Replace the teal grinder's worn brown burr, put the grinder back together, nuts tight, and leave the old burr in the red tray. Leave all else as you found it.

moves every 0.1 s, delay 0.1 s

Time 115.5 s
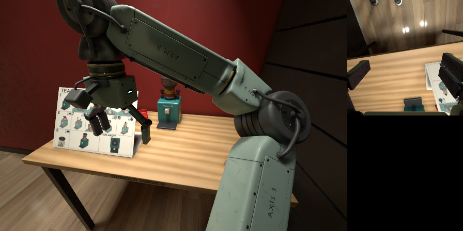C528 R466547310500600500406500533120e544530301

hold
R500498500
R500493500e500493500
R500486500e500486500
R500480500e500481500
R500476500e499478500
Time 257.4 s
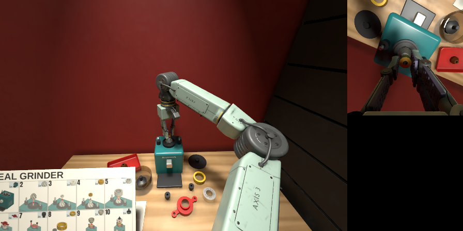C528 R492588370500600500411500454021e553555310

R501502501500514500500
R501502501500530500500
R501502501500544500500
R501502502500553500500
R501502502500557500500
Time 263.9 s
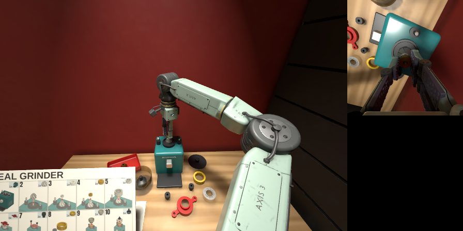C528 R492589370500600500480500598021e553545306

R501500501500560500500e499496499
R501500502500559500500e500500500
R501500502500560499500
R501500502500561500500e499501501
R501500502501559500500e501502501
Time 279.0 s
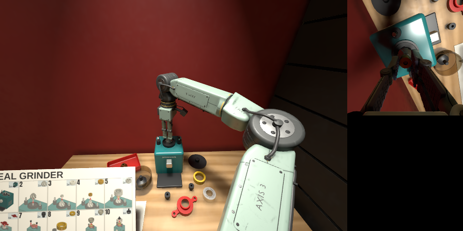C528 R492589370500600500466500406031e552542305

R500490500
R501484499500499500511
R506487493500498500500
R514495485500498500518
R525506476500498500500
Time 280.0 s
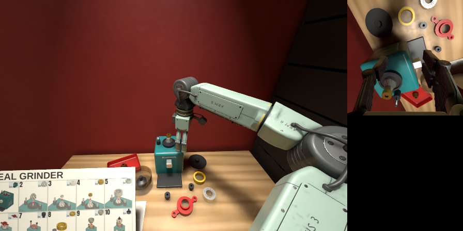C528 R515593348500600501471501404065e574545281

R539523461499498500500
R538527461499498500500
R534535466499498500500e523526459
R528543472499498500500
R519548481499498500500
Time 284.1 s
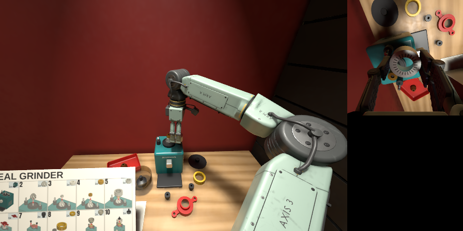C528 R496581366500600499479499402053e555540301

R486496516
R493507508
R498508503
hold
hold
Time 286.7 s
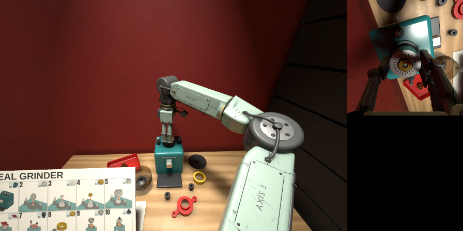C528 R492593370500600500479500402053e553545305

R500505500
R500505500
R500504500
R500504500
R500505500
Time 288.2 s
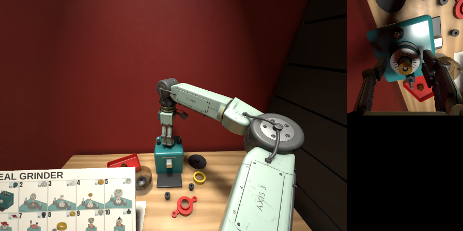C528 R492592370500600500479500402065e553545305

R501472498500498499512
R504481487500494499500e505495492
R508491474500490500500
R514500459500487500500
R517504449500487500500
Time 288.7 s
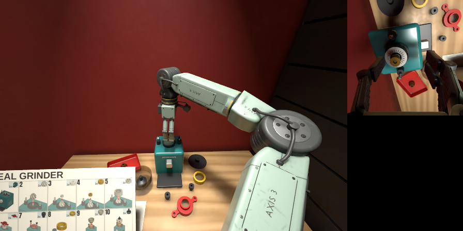C528 R495583360500600501492501400077e559541298

R519506443499487500500
R519506442499487500500e534510464
R519509442499486500500e533515464
R519514443498486500500e531519464
R516525450498487500500
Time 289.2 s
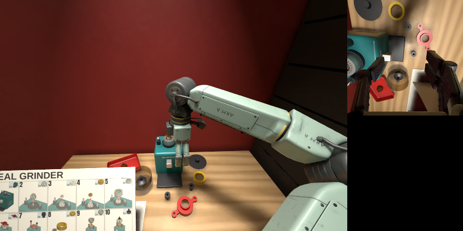C528 R505588329500600501517501401077e577547278

R513538459498486500500
R508550474499486500500
R504557486499487500500e513537496
R501559494499487500500
R500554498499487500500
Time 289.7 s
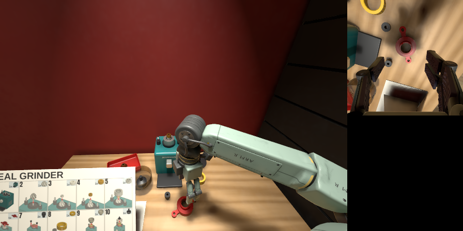C528 R509618316500600500543500410077e586565270

R500540499500489500500
R500528500500491500500
R500514500500495500500
hold
hold
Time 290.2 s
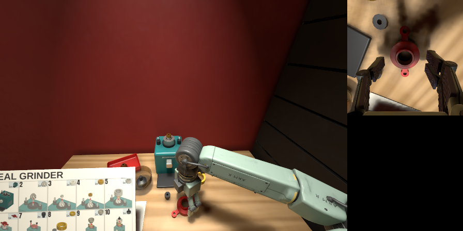C528 R509628316500600500553500415077e587572271

hold
R500509500
R500519500
R499522500e501515502
R499518500500500500481
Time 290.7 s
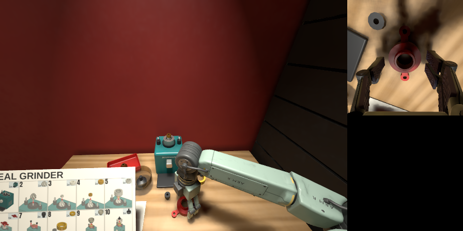C528 R509635316500600500553500415077e588576271

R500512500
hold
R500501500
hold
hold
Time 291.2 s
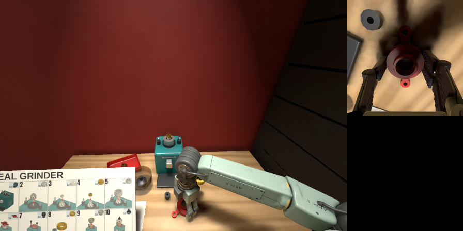C528 R509638316500600500553500415065e588578272

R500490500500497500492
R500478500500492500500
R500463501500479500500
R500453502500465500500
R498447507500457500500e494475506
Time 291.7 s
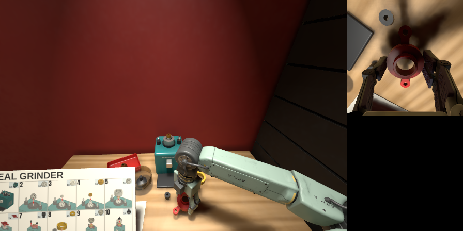C528 R509620316500600501581500442066e587572272

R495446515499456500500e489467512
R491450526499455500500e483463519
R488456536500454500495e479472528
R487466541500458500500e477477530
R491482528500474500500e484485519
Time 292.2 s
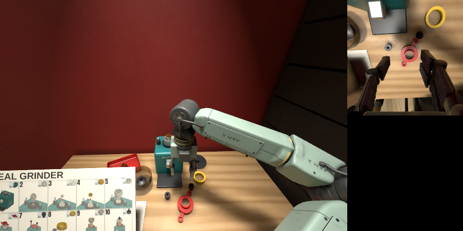C528 R504597331500600500599500513058e578556283

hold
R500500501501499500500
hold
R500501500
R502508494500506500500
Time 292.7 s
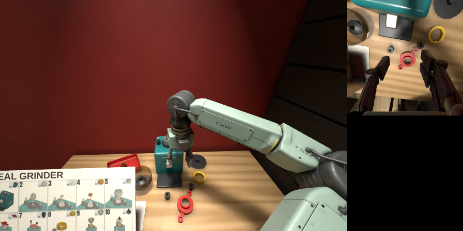C528 R503597333500600500598500519058e577555284

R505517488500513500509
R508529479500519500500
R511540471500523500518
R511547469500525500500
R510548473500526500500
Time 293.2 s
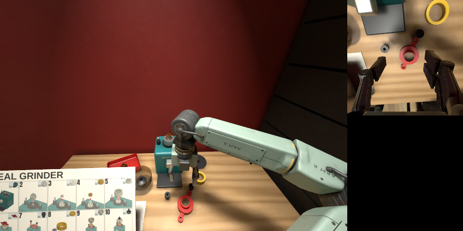C528 R508617320501600500598500479077e584558273

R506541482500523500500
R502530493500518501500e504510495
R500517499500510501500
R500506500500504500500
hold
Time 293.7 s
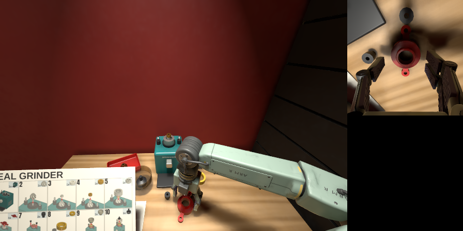C528 R509628317500600500590500457077e586562269

hold
R501509500
R501518500
R500521500499500500500
R500519500499500500481
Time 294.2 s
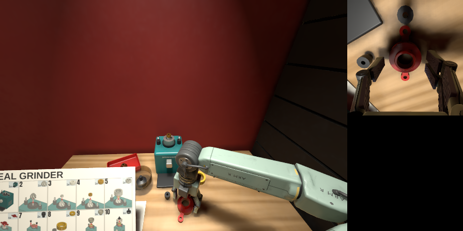C528 R510635317500600499590500457077e586564270

R500512500
hold
hold
hold
hold
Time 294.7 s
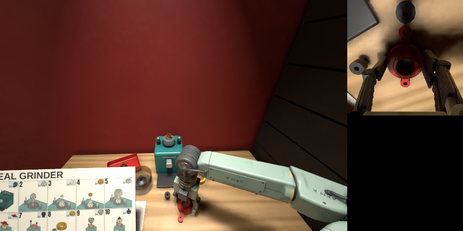C528 R510637317500600499590500457065e586565271

R500500500500500500492
hold
hold
R499498497
R498494495
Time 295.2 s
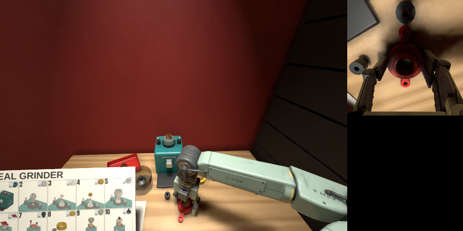C528 R509637316500600499590500457064e586565270

R499486496501497500500
R500477499500492500500
R500465501500482500500
R499454503500472500500e498492500
R497447508499467500500e496493508
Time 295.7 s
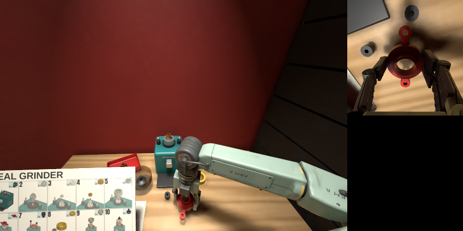C528 R509622316500600501598500482064e586561268

R494445516499465500500
R491451527499465500500
R488457537500464500500
R485465546500464500500e476490540
R484473550500465500500e471483537
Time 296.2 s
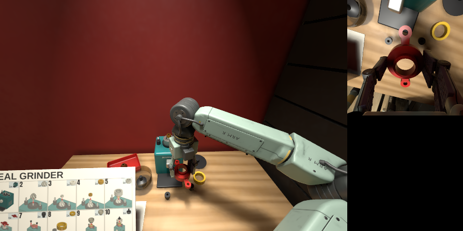C528 R503595334500600499586501552064e577556284

R483475552501465500500e469486537
R482475554502465500500
R483477553502465500500
R484479551501465500500
R486482544501465500500e465488525
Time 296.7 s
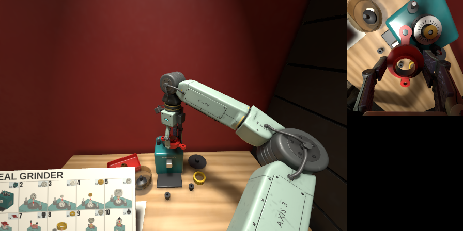C528 R494582362499600498536502593064e559552304

R489488534501466499500e472488516
R493498522502471500500e484498511
R496508512501477500500e495507507
R499509505501487500500
hold
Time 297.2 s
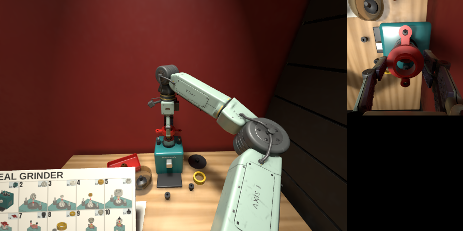C528 R491583370500600500496500600064e551552310

hold
hold
hold
R500502500
R500504500
R500506500
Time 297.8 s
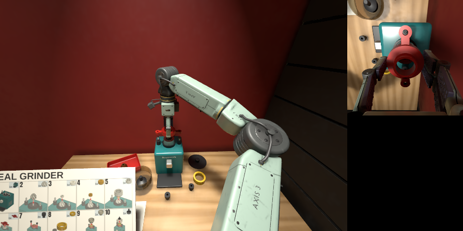C528 R491584370500600500496500600064e552552310

R500506500
R500506500
R500505500
R500505500
R500506500
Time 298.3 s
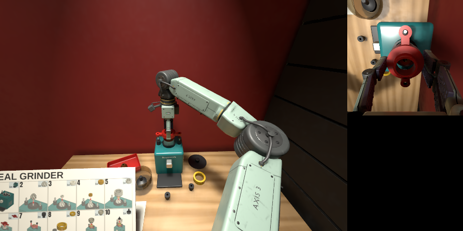C528 R491587370500600500496500600064e553554310

R500506500
R500505500
R501505499
R501506499500501500500
R500506500
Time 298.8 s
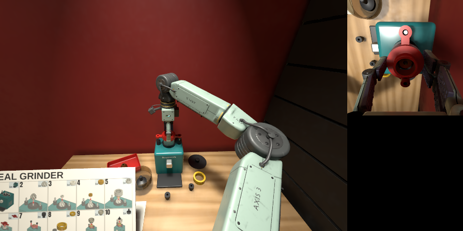C528 R492590370500600500497500600064e554555310

R500505500
R500505500
R500505500
R500506500
R500506500
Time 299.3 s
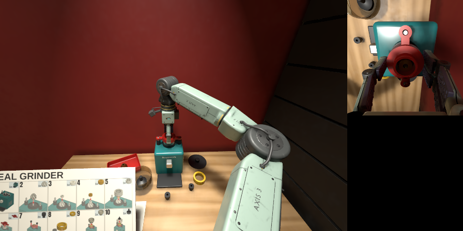C528 R492593370500600500497500600064e554557310

R500505500
R500503500
hold
hold
R500500500500500500513
hold
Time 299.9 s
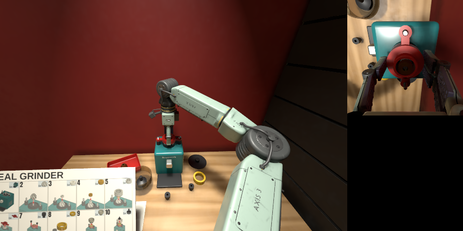C528 R492594370500600500497500600064e555557310

R500499500
R500496500
R500487500
R500476500
R501462499500498500500
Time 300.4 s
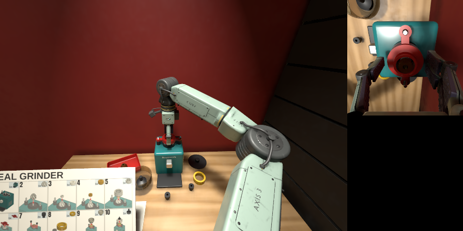C528 R492589370500600500497500600078e553554310

R502454497500496500489
R506461491500494500500
R511476485500491499479
R517500477500490499500
R522520470500490500480e534505474
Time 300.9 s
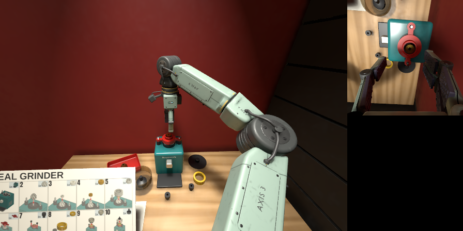C528 R495573365500600501486500599062e556548305

R526536467499490500500e540511468
R527544465499490500487
R526547465499491500500e537517464
R526548465499491500500e534514461
R524549466499490500500e530522465
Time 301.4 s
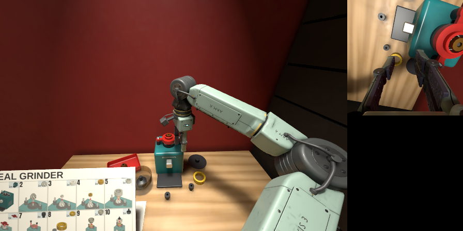C529 R509594347501600501468500595036e576555286

R520551471499490501500e526531471
R516554479499490501500
R511554485499490500500
R505542492500492500500
R501529497500494500500
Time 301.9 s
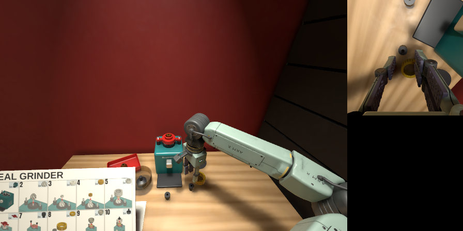C528 R518624334500600500450500587036e586572275

R501514499
R500504500500499500500
hold
R500500500
R500501500
R500506500
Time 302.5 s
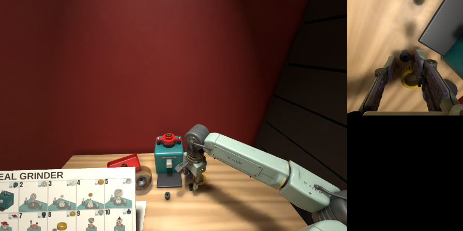C528 R518628334500600500448500585036e586574275

R499511500
R499512500
R500510500500500500481
R500507500
hold
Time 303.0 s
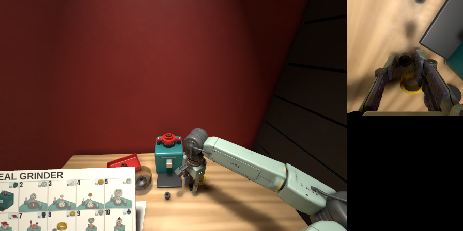C528 R518633334500600500448500585032e586576275

R500501500
hold
hold
R500489500500497500492
R500476500500493500500
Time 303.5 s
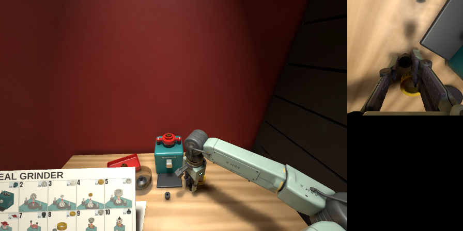C528 R518632334500600500446500584023e586576275

R500461501500484500500
R499450503500475500500
R497444509500470500500e490464506
R494442517499468499500e484462515
R489448528499468499500e478469526
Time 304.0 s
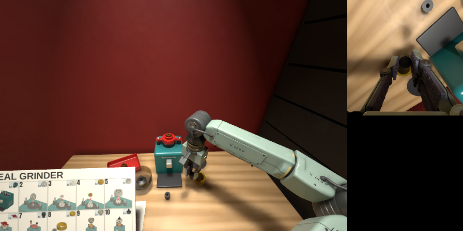C528 R517608337500600500418500557023e582561278

R485455539500468500500e472469531
R483463547500468500500e468476536
R481467551501467500500
R482474548501468500500
R485478543501469500500
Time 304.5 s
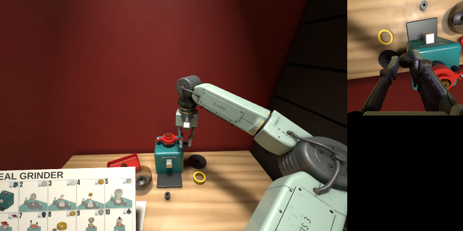C528 R508584362499600499400499494023e565551298

R490489529501473499500
R494498517502478499500
R497502508501488500500
hold
hold
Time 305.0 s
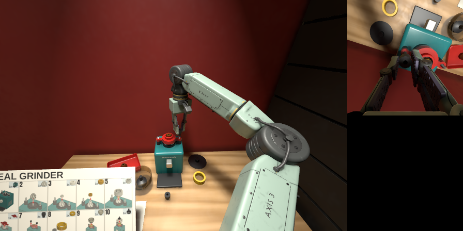C528 R504582371500600500407500463023e558552305

hold
R501501500
R501503500
R500505500
R500506500
R501506500
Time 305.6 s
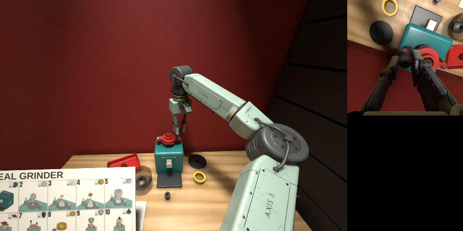C528 R505583371500600500407500463023e559553305

R501505500
R500505500
R500506500
R500506500
R500505500
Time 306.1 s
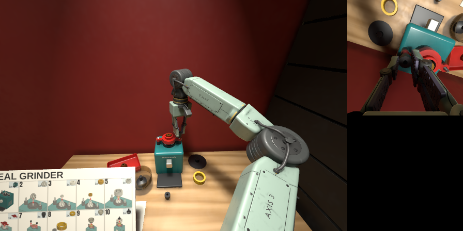C528 R505587371500600500407500463023e559554305

hold
hold
R500502500500514500500
R500502500500530500500
R500502500500543500500
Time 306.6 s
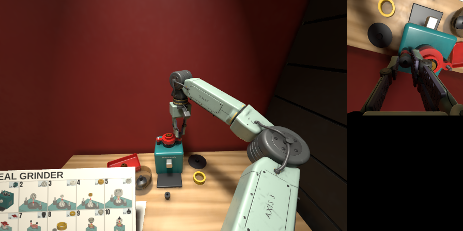C528 R505587371500600500400500492023e560553305

R500502500500552500500
R501502500500556500500
R501502501500558500500
R501502501500557499500
R501502501500558500500
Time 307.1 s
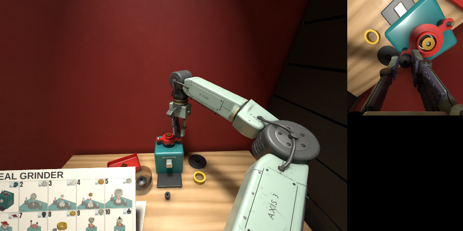C528 R505587371500600500443500582023e559547302

R501502501500559500500
R501502501500558499500e499495498
R501502501500558499500
R501502500500557500500e501502500
R502502500500558500500e501502500
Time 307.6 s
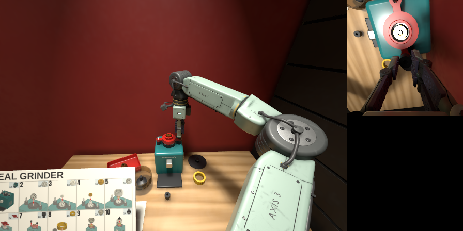C528 R505587371500600500544500590023e558544300

R502502500500558500500e501504502
R502502500500558500500
R502502500499558500500e500502501
R502502500499557500500
R502502500499558500500e500501501
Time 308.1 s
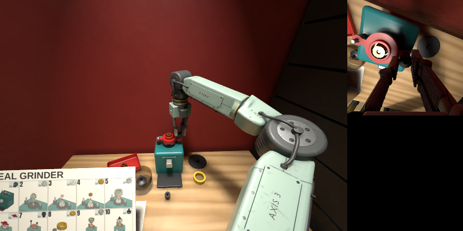C528 R505587371500600500599500515023e558543300

R501502500500557500500e501503502
R501502500500557500500e501500500
R501502499500559500500e501501500
R501502499500558500500
R501502499499558500500e501502500
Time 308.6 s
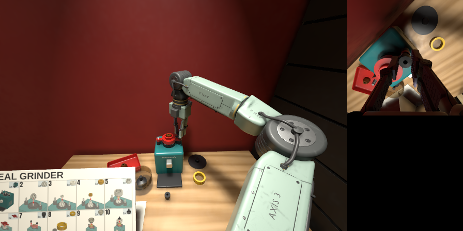C528 R505587371500600501553500415023e558543300

R501502499499557500500
R501502499499549500500e501503501
R501502499500535500510e503509503
R501502500499506500503
R501502500499478500508
